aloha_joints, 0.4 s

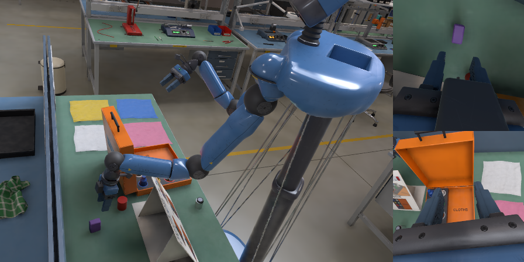R joints -3 26 107 44 -98 139, 609 -36 1251, 35 71 -61, 90 -44 1, 53. L joints 34 20 75 -5 -86 26, 493 516 947, 8 15 -98, 87 -49 0, 45. Torso joints 843. Base. Camera -118 1185 1978, 32 -76 -56, -85 -49 18
[0.593, 0.342, 1.313, -0.080, -1.498, 0.462, 0.48, -0.048, 0.461, 1.862, 0.771, -1.712, 2.431, 0.57, 0.843, 0.000, 0.000, 0.000]

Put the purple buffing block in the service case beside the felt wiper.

[0.637, 0.488, 0.930, -0.060, -1.295, 0.457, 0.48, -0.047, 0.460, 1.863, 0.773, -1.713, 2.431, 0.57, 0.843, 0.000, 0.000, 0.000]
